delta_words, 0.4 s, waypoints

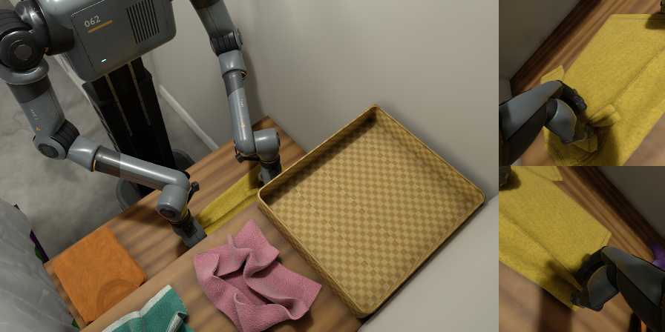R -154 1193 429, -26 93 26, 65 37 -66, 34, tips 17 21 124, 26 72 124, 6 72 125, -15 72 121. L 82 1196 590, -14 96 25, -45 -28 85, 34, tips 17 -22 124, 26 -72 125, 6 -72 124, -15 -72 121. Base. Camera 2010, 2 87 49, 100 -2 0

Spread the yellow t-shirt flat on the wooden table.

R right 10 up 5 near 10 tipnear 4 tipright 4 open 1t500500500i500500500m500500500r500500500 L right 3 down 3 near 2 tipnear 13 tipright 7 open 1t500500500i500500500r500500500
